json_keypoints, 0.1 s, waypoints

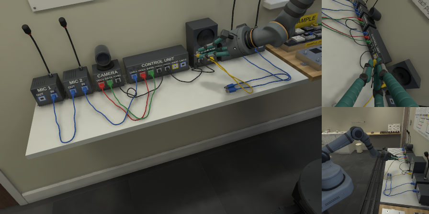R 711 35 922, 87 -20 -44, 43 -10 90, 14. Base. Camera 452 903 1389, 38 -68 -63, -91 -41 -11
{"arm": {"points": [606.2, 58.3, 975.3, 703.7, 36.5, 906.6, 718.6, 33.2, 937.5]}, "base": [0.0, 0.0, 0.000]}

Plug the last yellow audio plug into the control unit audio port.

{"arm": {"points": [606.6, 59.2, 974.7, 707.1, 36.7, 912.4, 715.9, 34.8, 930.6]}, "base": [8.9, 7.2, 0.000]}
